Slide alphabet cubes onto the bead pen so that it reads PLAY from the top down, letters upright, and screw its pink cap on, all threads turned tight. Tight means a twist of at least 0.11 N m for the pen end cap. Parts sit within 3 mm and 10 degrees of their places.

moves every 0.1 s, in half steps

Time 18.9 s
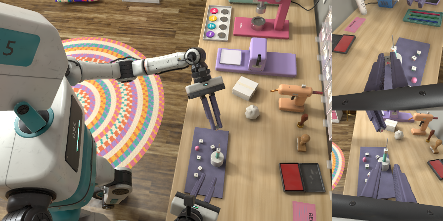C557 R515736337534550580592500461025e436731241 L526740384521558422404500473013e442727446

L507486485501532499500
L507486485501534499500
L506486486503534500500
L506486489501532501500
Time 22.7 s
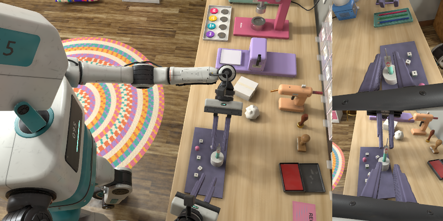C557 R515736337534550580592500461025e436731241 L526749367485559420402500519025e461712426

R499504501 L501498507
R499510507499504501500 L504494524
R497518514499506501500 L505488542500498500500
R494524520497510500500 L500484554497488500500
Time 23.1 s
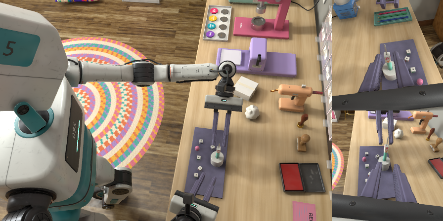C557 R514738338535551579591500459025e436732242 L526748372485559420402500518025e461711428

R493532524496512501500 L490480555497478500500
R488538528496514501500 L480482545497472500500
R490542530496516501500 L476484532494470500500
R490544532496516504500 L473486529493468501500
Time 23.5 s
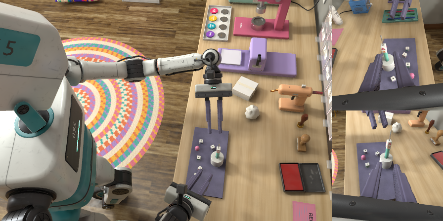C557 R513745343542553574587500451025e433737246 L523744381499557418400501501025e449722442

R488544534496516504500 L473484529494466500500e425550543
R488546534496516501500 L473482529494468500500e425544535
R488544531496516501500 L471482528494468500500
R488544531496516504500 L473484529494468500500
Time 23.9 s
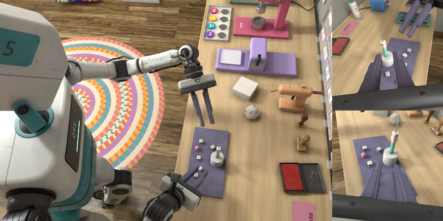C557 R510756352550556566580500439025e429744255 L517740389524554419404500472025e432732451

R490540530496514504500 L473486529494468500500
R493532524497512503500 L474486531496470499500
R493526518497510503500 L476486527496474499500
R494520514497508500500 L483490520496480499500
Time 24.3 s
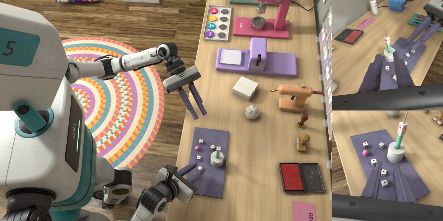C557 R508763357555559559573500432025e425749264 L511737395542551425413500451025e416735458

R496514510 L490494513499488499500
R499506504500502500500 L496498504499494499500
hold
R500500500 L500500500
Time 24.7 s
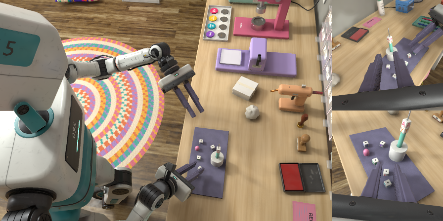C557 R508765358556559558572500431025e424750266 L510736397548550428416500445025e412736459

hold
R501504501 L500500500
R504516504
R507526507
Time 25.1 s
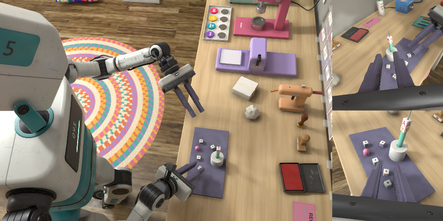C557 R508767359556559558572500431025e424751266 L510736397548550427416500445025e412736459

R508530509
R508528509
R506524509
R504518507
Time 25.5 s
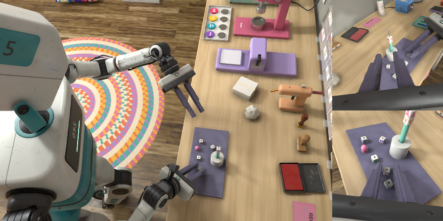C557 R510773361556559558572500431025e423751268 L510736397547550427416500445025e412736459

hold
hold
R500500500499500501475
hold
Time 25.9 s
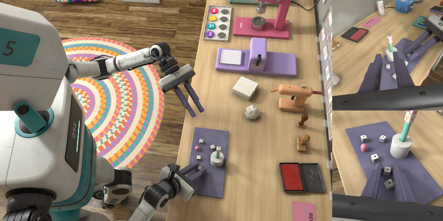C557 R510774361556560558572500431025e423751268 L510736397547550427416500445025e412736459

hold
hold
hold
hold
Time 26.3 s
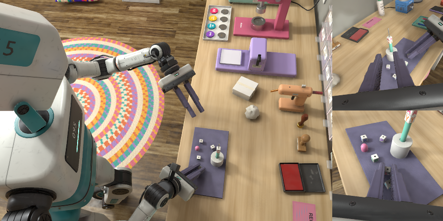C557 R510774361556560557572500431013e424751268 L510736397547550427416500445025e412736459

hold
R496482493
R490460487
R492440486500494500500
